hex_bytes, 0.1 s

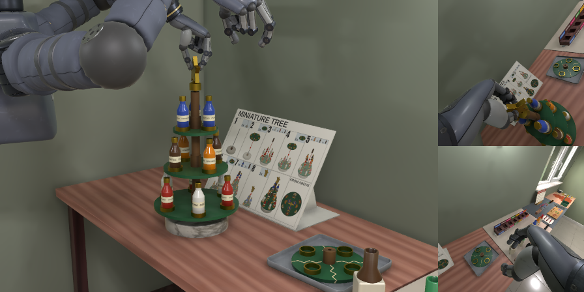R 57 76 1080, 18 90 39, 91 0 -42, 43, tips 14 18 124, 24 75 125, 6 76 125, -10 40 66, -22 39 60. L -61 174 1473, -1 100 0, -96 0 -27, 7, tips 15 -33 124, 24 -56 126, 6 -55 125, -10 -43 56, -22 -42 51. Base. Camera 1409, 0 26 97, 100 0 0

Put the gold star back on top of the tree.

8008008008008008008E68008008008008008008008008008008008008008008008008008008017FBA1EFFF800800800800800800800800800800800800800800800800800800
